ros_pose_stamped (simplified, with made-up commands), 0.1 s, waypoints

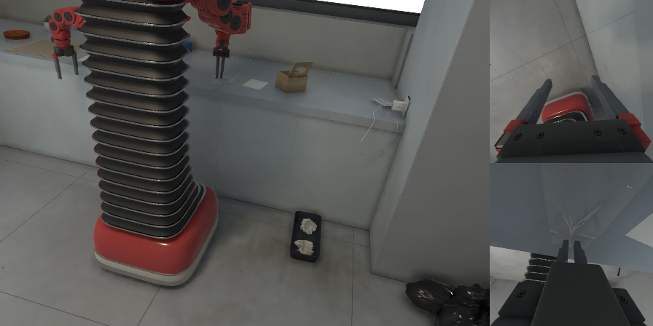R 557 -74 679, -36 -7 -93, 17 -99 0, 11. L 291 618 650, 1 0 -100, 95 -31 1, 80. Camera -1217 -635 1290, 84 18 -52, 26 -96 9
right_pose: {position: {x: 0.5567, y: -0.0741, z: 0.6789}, orientation: {x: 0.979, y: 0.083, z: -0.186, w: 0.018}}
right_gripper: {position: 0.0106}
left_pose: {position: {x: 0.2915, y: 0.6175, z: 0.6497}, orientation: {x: 0.811, y: 0.586, z: 0.003, w: 0.001}}
left_gripper: {position: 0.0800}

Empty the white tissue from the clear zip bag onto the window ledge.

right_pose: {position: {x: 0.5694, y: -0.1023, z: 0.6970}, orientation: {x: 0.979, y: 0.083, z: -0.186, w: 0.017}}
right_gripper: {position: 0.0423}
left_pose: {position: {x: 0.2904, y: 0.6179, z: 0.6499}, orientation: {x: 0.808, y: 0.590, z: 0.000, w: 0.002}}
